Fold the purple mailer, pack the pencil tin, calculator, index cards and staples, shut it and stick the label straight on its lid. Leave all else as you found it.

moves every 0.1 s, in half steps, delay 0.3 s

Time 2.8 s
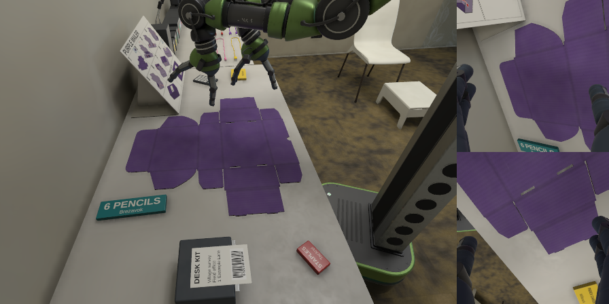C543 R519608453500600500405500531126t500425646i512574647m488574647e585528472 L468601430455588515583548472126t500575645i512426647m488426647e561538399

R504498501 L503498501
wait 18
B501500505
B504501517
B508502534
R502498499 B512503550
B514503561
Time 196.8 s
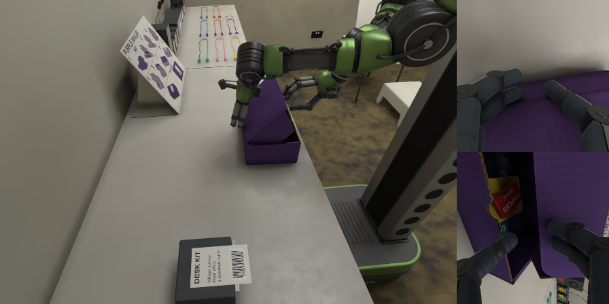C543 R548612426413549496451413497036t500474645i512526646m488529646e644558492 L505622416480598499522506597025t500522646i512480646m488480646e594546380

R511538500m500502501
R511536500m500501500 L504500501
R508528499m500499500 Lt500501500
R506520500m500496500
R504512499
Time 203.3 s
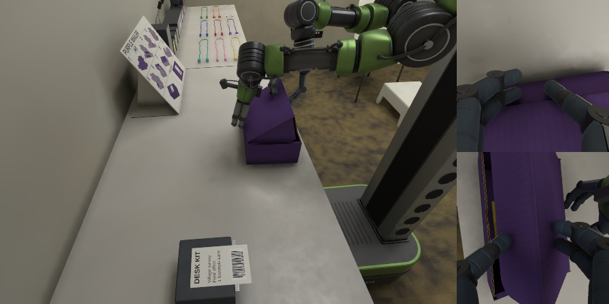C543 R540606427454577456415447497048t500467646i512532647m488532647e633560479 L505622417479598499523506597025t500522646i512480646m488480646e595546380

R517530500
R515524501501500502500m500499499
R515518501500500489500
R515512499501500478500t500502500
R515510499500500470500m500495500
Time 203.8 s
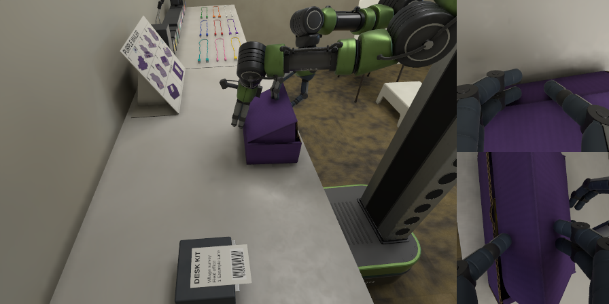C543 R542611427448573456419442498049t500466645i512532647m488533647e638560480 L505622417479598499523506597025t500522646i512480646m488480646e595546380

R515510501500500466500t500501500
R517516500501500463500t500499500m500493500
R517520500501500463500
R517526500502500470500m500491499 L502494499
R513528500500500477500m500492499 L500488500
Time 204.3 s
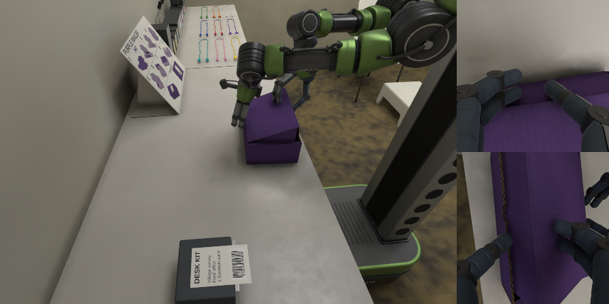C543 R545614427458579456412452498049t500468645i512532647m488536647e635560479 L505622417479598499523506597025t500522646i512480646m488480646e595546380

R511526500500500483500m500492499 L498474501
R508522499m500493499 L496462499
R504516499m500494499 L494450500
R504510499 L493446498
R508498499499500504500m500496500 L493454498
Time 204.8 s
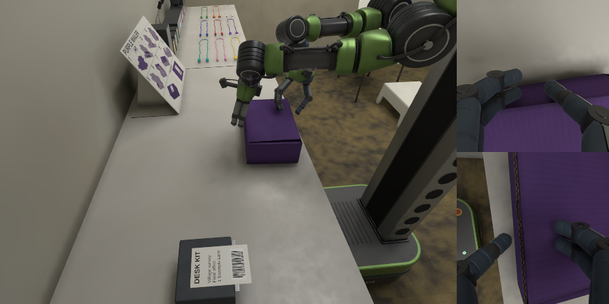C543 R547619427474586457405470497048t500467645i512532647m488532647e628560477 L505621417479598499523506597025t500522646i512480646m488480646e595546380

R513486500500500511500m500497500 L496468499
R519472499500500517500 L497482499
R522456501500500523500m500501500
R522456501500500523500m500503500
R519464499499500520500m500504501
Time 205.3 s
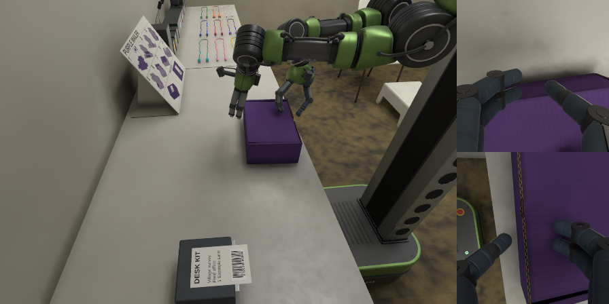C543 R548620427474586457405470497046t500467645i512532647m488529646e629560477 L503612417479598499523506597025t500522646i512480646m488480646e595546380

R513478500
hold
Rm500501500
R500498500501500502500
R502498499
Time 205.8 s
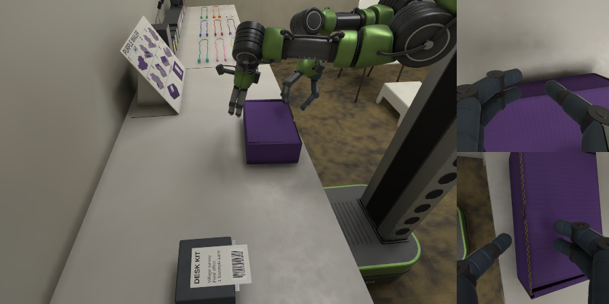C543 R552613427462582456410457498047t500467645i512532647m488531647e638560480 L503611417479598499523506597025t500522646i512480646m488480646e595546380

hold
L504498501
hold
hold
hold
